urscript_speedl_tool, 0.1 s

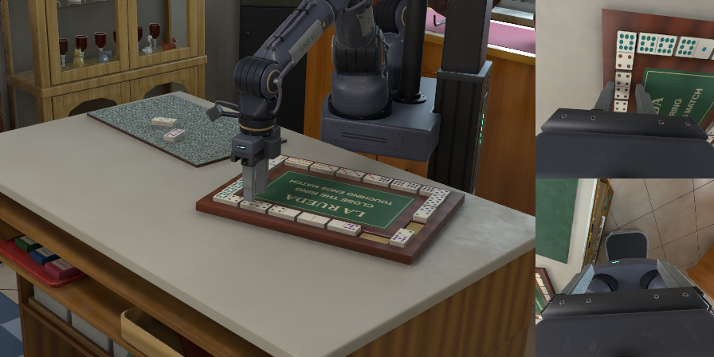R 65 397 2301, 0 100 0, 35 0 94, 110. L -7 660 1544, 0 100 0, 47 0 88, 37. Base. Camera 713, 1 38 92, 100 -3 0

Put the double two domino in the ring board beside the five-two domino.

speedl(in_tool([0.000, 0.000, 0.000, 0.00, 0.00, 0.00]), a=5) # right
rq_move(0) # right
speedl(in_tool([0.111, 0.086, -0.026, 0.00, 0.00, -0.05]), a=5) # left
rq_move(170) # left
set_base([0.000, 0.000, 0.00])
